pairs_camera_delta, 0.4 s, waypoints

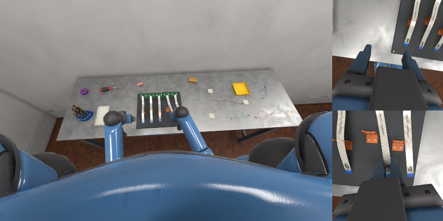R 59 33 896, -11 9 99, 95 -27 13, 15. L -243 57 778, -2 9 100, 100 -5 2, 70. Camera 864, 0 -44 -90

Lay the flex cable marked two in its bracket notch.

R: position x=-4 y=-22 z=-61 rotation rx=-0.3 ry=+0.8 rz=+1.8 grip=-1 | L: position x=+0 y=+0 z=-1
